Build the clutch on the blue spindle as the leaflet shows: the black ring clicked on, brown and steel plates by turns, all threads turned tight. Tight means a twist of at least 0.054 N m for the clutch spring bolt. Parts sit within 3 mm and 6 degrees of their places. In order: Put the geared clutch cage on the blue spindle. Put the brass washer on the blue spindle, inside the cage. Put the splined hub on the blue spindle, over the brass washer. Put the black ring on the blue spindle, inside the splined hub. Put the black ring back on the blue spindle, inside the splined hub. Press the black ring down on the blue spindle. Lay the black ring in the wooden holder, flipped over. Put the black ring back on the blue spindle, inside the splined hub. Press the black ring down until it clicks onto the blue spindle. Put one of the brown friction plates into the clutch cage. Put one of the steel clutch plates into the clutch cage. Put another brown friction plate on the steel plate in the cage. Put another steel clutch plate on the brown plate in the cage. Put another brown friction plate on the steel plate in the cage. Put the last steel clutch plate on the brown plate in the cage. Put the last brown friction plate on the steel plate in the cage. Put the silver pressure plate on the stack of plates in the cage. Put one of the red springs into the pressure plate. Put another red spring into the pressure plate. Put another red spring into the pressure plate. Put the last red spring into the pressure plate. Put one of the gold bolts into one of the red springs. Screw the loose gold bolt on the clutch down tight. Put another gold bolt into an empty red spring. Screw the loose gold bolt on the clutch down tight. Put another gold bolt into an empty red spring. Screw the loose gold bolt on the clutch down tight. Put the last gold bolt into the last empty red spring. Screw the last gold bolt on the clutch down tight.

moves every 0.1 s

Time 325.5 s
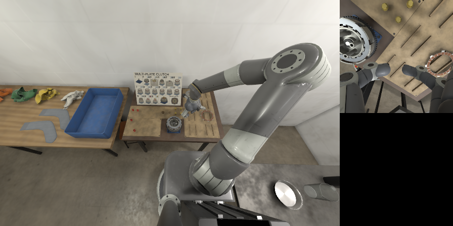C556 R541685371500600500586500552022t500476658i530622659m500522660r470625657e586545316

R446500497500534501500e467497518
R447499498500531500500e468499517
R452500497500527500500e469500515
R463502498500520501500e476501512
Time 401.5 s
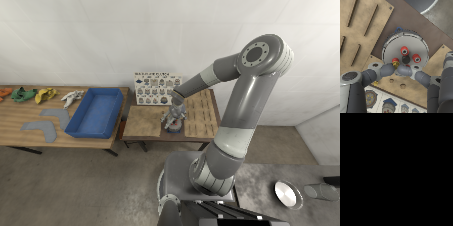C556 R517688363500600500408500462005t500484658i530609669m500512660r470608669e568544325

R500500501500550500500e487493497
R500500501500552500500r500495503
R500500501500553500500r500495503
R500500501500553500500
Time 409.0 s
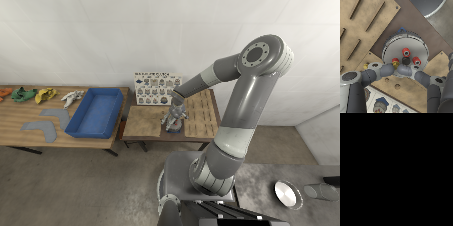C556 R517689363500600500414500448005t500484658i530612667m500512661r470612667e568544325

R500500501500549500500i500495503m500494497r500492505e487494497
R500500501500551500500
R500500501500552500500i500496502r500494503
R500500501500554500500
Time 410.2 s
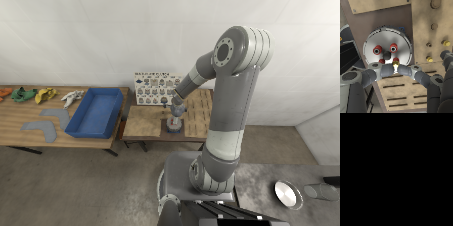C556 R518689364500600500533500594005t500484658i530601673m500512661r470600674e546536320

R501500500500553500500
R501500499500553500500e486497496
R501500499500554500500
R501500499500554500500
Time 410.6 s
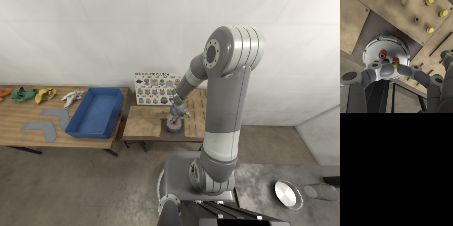C556 R518689364499600500592501539005t500484658i530601673m500511661r470600674e539535318

R501500499500553499500
R501500499500553499500
R500500499500553500500e485500495
R500500500500552500500
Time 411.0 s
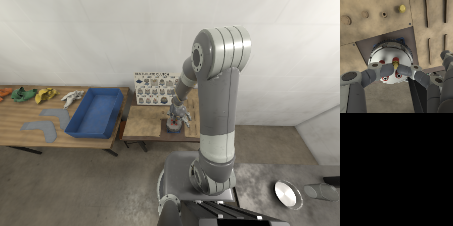C556 R518689363500600500591500458005t500484658i530601673m500511660r470600674e531534315

R500500500500549500500
R500500500500543500500
R500500500500534500500
R501500500500523500500
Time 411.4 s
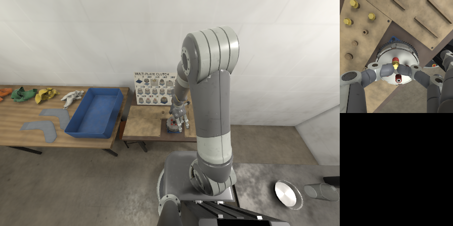C556 R518689363500600500546500411005t500484658i530601673m500511660r470600674e525534314

R501500500500510500500
hold
hold
R501499500t500502499m500497498
Rt500501500m500499500
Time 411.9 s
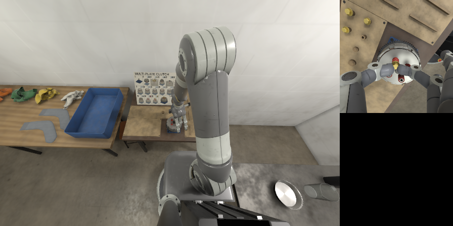C556 R518689363500600500537500407005t500483658i530601673m500511661r470600674e524534313

R501498500500493500500t500499500m500501500
R501497500500484500500t500497500m500503500
R500498500500471499500t500496500m500505500e512498503
R500499500500460500500t500497500i500510494m500505500r500510494
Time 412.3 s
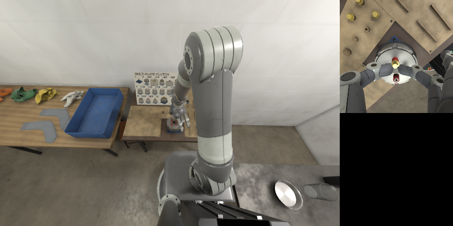C556 R518688363500600500565500424011t500481659i530601673m500515661r470600674e527534313

R501499501500452500500t500499500i500516490r500516490
R501500501500447500500i500516489r500518488
R500500501500446500500i500513490r500514490
R500500500499446500500i500510493r500510492
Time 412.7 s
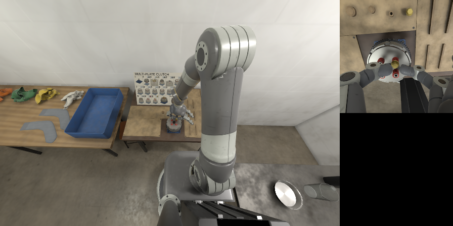C556 R518688364500600500600500496013t500480658i530619661m500517661r470620661e534534315

R500500500499445500500
R499500501500445500500i500504497
R499500501500446500500r500502499
R500500500500446500500
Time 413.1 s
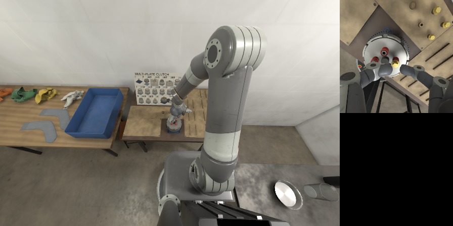C556 R518688364501600500569499572014t500480658i530625657m500517661r470625657e540535317

R500500500500446501500e522504505
R500500500500445500500
R500500501500445500500
R498500500499446500500
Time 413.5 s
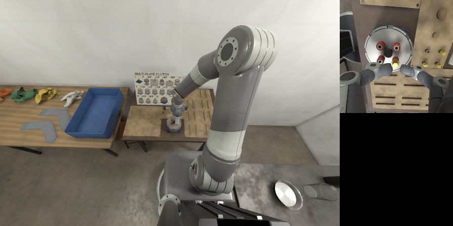C556 R518688364500600500491500600014t500480658i530625657m500517661r470625657e549536319

R499500499499446500500
R500500500500445500500
R500500499500446500500e520506505
R499500499500446500500
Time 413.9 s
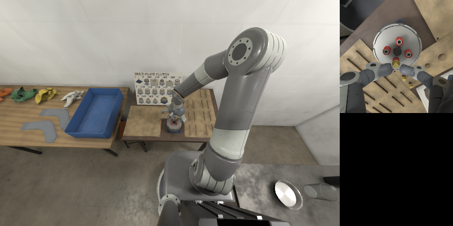C556 R518688364500600500420500560013t500480658i530625657m500517661r470625657e557538322

R500500500500446500500
R500500499500445500500
R500500499500446500500
R500500499500448500500
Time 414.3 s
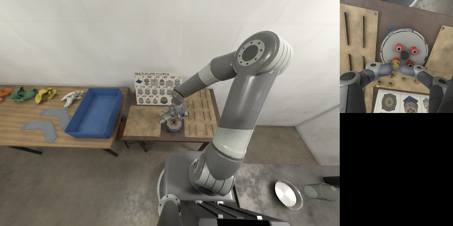C556 R518688364500600500402500480014t500480658i530625657m500517661r470625657e564541323

R500501499500451500500
R500502499500454500500e516510506
R501503499500462500500
R501502500500472500500
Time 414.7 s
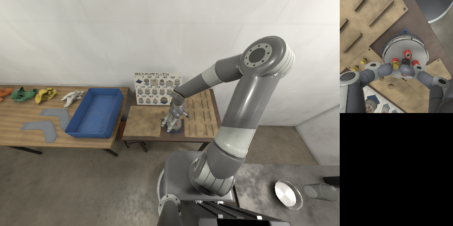C556 R518689363500600500434500425013t500480658i530625657m500517661r470625657e571545325

R500501500500485500500
R499500500500495500500
R500500500
hold
Rt500504499m500496499
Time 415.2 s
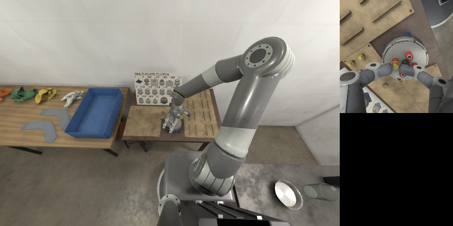C556 R518689363500600500441500419013t500480658i530625657m500517661r470625657e572546326

Rt500506499m500494499
hold
Rt500504500m500495500
Rt500499500m500499500
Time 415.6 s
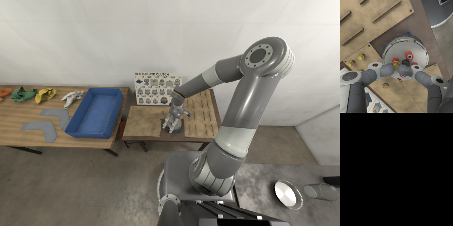C556 R518689363500600500441500419005t500484658i530625657m500512660r470625657e572546326

Rt500501499i500497502m500497498r500498502
R500501500500502500500t500502498i500493506m500495497r500494505
R500500500500510500500i500493506m500496497r500493506
R500500500500520500500t500503498i500492506m500495498r500492506
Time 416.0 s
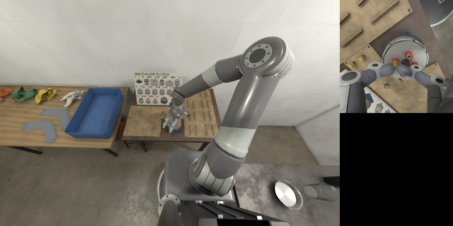C556 R518689363500600500436500424005t500484658i530619661m500512660r470620661e571546326

R500500500500532500500i500492506r500492506
R500500501500541500500i500492506r500492506
R500500501500547500500i500492505r500492505
R500500501500550500500i500492505r500493505e487494497
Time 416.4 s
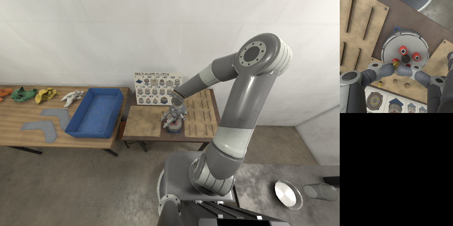C556 R517689363500600500404500473005t500484658i530610668m500512660r470610668e565543324

R500500501500552500500
R501500501500553500500i500494503r500495503
R501500501500554500500r500498501
R501500501500554500500
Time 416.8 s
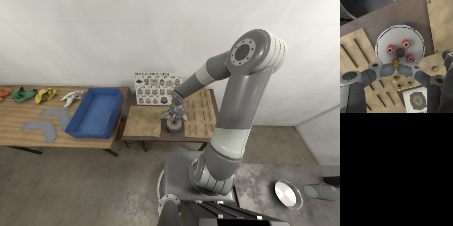C556 R518689364500600500414500552005t500484658i530602673m500512660r470604672e558540323

R501500501500554500500i500498501r500499500
R501500501500554500500
R501500501500554500500r500498501e487496497
R502500500500554500500r500497502
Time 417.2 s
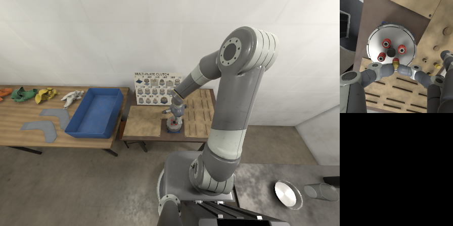C556 R518689364500600500482500598005t500484658i530600673m500512660r470603672e551537321

R502500500500553500500
R501500500500553500500
R501500500500554500500
R501500500500554500500
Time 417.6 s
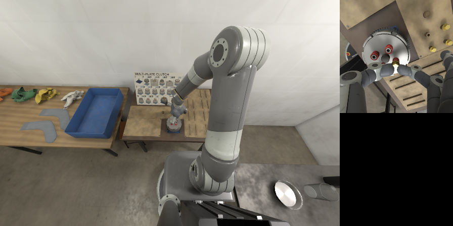C556 R518689364500600500560500580005t500484658i530600673m500511660r470601674e543536319

R501500499500554500500m500495497r500501499
R501500499501554500500
R501500500500553500500
R501500500500553500500r500499500e485500496
